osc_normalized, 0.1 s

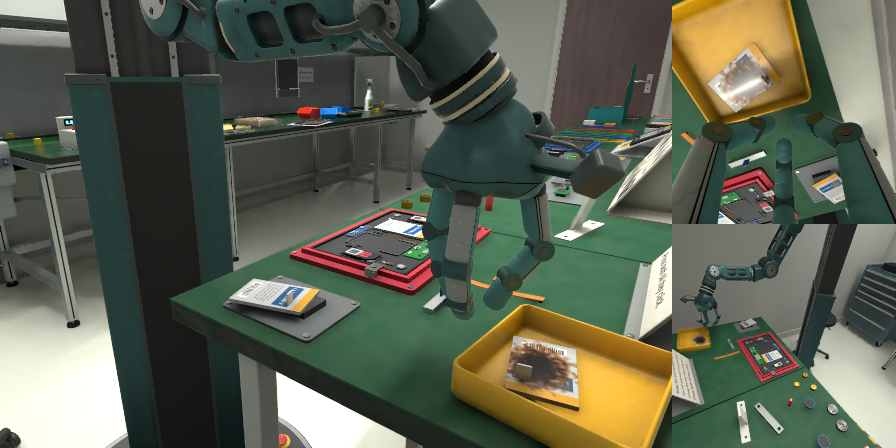R 453 281 877, 1 0 -100, -32 -95 0, 22, tips 0 -19 152, 16 10 153, -17 10 152. Base. Camera 753 66 1054, -91 28 -31, 30 95 0

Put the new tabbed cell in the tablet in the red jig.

[-0.055, -0.048, 0.000, 0.001, 0.001, 0.118, 0.70, 0.000, 0.000, 0.000, 0.000, 0.000, 0.000, 0.000, 0.000, 0.000, 0.000, 0.000, 0.000]
